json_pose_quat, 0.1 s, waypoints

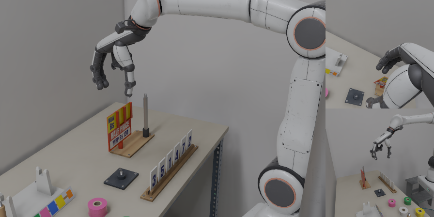R 591 79 359, -1 0 -100, 99 10 -1, 82, tips 22 14 177, 34 116 178, 9 118 178, -14 57 94, -30 55 85. Base. Camera -256 761 771, 63 -66 -41, -72 -69 1
{"arm": {"position": [0.591, 0.079, 0.359], "rotation": [0.005, -0.670, -0.742, 0.001], "gripper": 0.082, "thumb": [0.022, 0.014, 0.177], "index": [0.034, 0.116, 0.178], "middle": [0.009, 0.118, 0.178], "ring": [-0.014, 0.057, 0.094], "little": [-0.030, 0.055, 0.085]}, "base": [0.000, 0.000, 0.000]}

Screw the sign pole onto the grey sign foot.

{"arm": {"position": [0.630, 0.018, 0.337], "rotation": [-0.001, -0.676, -0.737, 0.001], "gripper": 0.055, "thumb": [0.022, 0.027, 0.177], "index": [0.034, 0.101, 0.178], "middle": [0.009, 0.102, 0.178], "little": [-0.029, 0.055, 0.085]}}
